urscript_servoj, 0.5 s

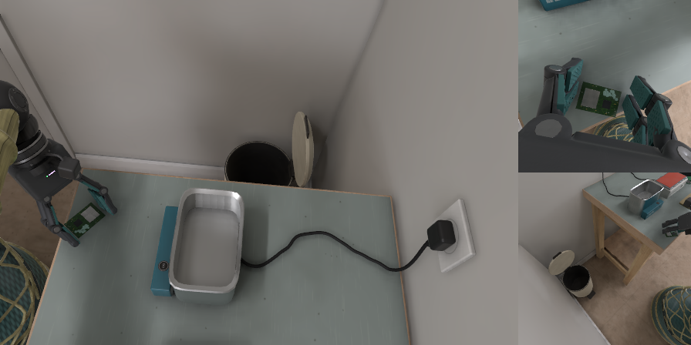R joints 168 52 39 135 112 102 139, 462 -347 907, 7 -51 -86, -99 -15 0, 68. Torso joints 302. Camera 444 -720 1589, 40 32 -86, 74 -67 10
servoj([2.9369, 0.9011, 0.6748, 2.3489, 1.9582, 1.7868, 2.4240])
rq_move(100)
set_torso([0.302])

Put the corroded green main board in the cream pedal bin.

servoj([2.9345, 0.8993, 0.6721, 2.3531, 1.9563, 1.7810, 2.4282])
